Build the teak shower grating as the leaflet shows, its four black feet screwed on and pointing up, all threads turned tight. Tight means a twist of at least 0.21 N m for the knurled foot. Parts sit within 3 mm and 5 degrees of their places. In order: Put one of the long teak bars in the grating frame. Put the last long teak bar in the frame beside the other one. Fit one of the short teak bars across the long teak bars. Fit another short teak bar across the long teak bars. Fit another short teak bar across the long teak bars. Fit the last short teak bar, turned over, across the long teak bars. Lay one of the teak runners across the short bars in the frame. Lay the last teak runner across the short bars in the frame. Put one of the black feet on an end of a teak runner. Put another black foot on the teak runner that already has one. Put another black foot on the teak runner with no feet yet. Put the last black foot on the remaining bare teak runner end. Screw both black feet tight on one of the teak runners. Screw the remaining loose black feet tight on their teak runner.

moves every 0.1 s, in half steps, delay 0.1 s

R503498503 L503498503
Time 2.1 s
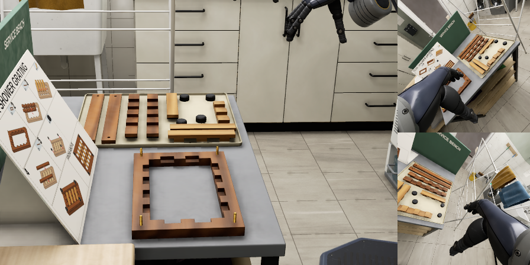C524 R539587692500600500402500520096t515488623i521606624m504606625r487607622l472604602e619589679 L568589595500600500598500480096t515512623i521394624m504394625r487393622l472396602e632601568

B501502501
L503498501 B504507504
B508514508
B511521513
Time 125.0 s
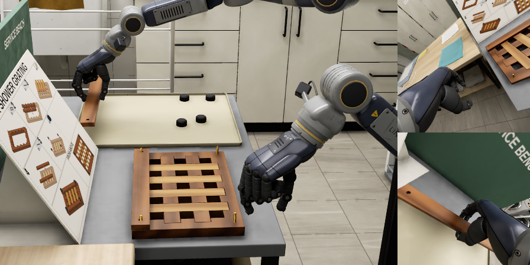C524 R428648645500600500400500492032t515523624i523570626m506570625r490542559l478541553e527574671 L532631475500600500597500524025t514481625i515425626m507456574r490460566l479461560e616631480

R587494489e544456547 Le498500496
R609496486e554454551
R619496482e560462549
R616500472e553476538
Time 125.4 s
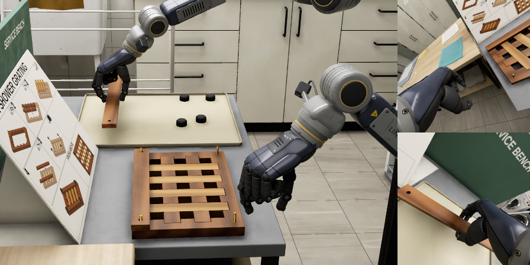C524 R448647643500600500400500492032t515523624i523570626m506570625r490542559l478541553e539564682 L532631475500600500597500524025t514481625i515425626m507456574r490460566l479461560e616631480

R602500455e542490528
R587500433497500499500e521506513
R573498411e497520499
R564498399e478528490
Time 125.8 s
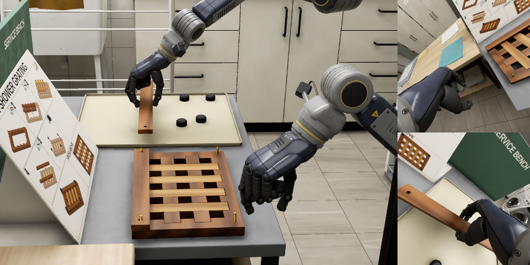C524 R469648631500600499400499492032t515523624i523570626m506570625r490542559l478541553e545565686 L532631475500600500597500524025t514481625i515425626m507456574r490460566l479461560e615631480

R561498394497498499500e466532477
R561498394e459538470
R562498396e451538460
R560498396e441536449
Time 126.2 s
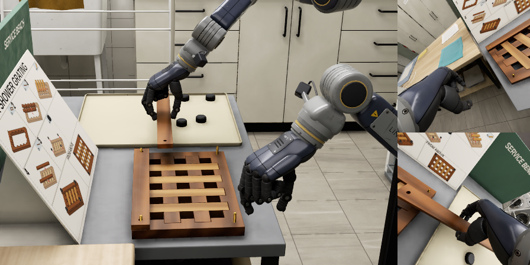C524 R482647608500600498400500491032t515523624i523570626m506570625r490542559l478541553e536573680 L532631475500600500597500524025t514481625i515425626m507456574r490460566l479461560e615631480

R560498394e436536436
R561500394498498501500e438540424
R562500396e439540413
R562500396497500499500e443540400
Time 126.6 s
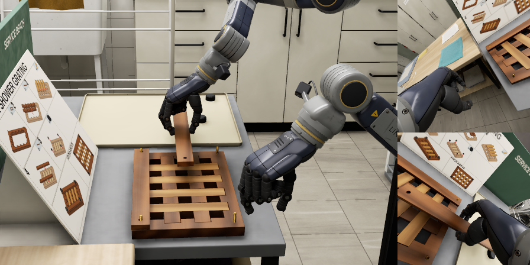C524 R495647585499600498400499491032t515523624i523570626m506570625r490542559l478541553e523582664 L532631474500600500597500524025t514481625i515425626m507456574r490460566l479461560e615631480

R560498396e449536389
R560498396e457534383
R561500398e469532376
R558502406498498501500e481524384
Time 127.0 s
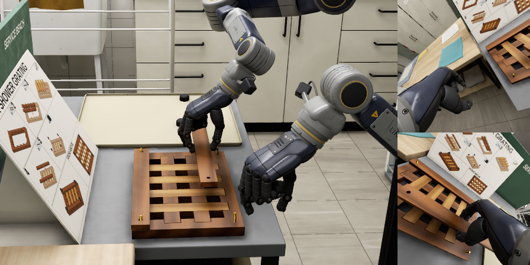C524 R507647562500600497400500491032t515523624i523570626m506570625r490542559l478541553e513589638 L532631474500600500597500524025t514481625i515425626m507456574r490460566l479461560e615631480

R551508420
R537510443
R521510472
R507508491
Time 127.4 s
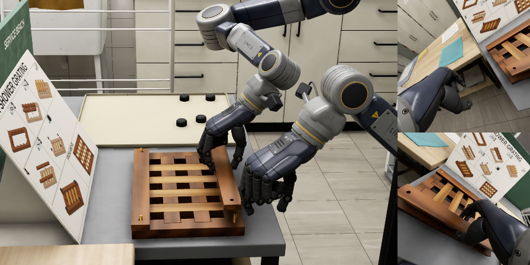C524 R517649546499600496400499490032t515523624i523570626m506570625r490542559l478541553e513593622 L532631474500600500597500524025t514481625i515425626m507456574r490460566l479461560e615631480

hold
hold
hold
hold
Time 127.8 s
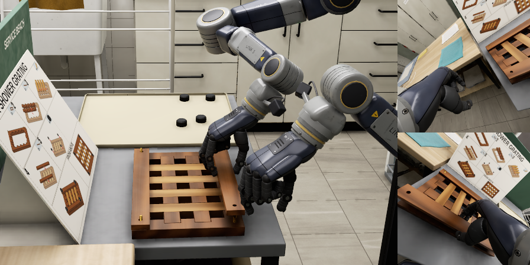C524 R517650545499600496400499490032t515523624i523570626m506570625r490542559l478541553e513594622 L532631474500600500597500524025t514481625i515425626m507456574r490460566l479461560e615631480

hold
hold
R502500506
hold
hold
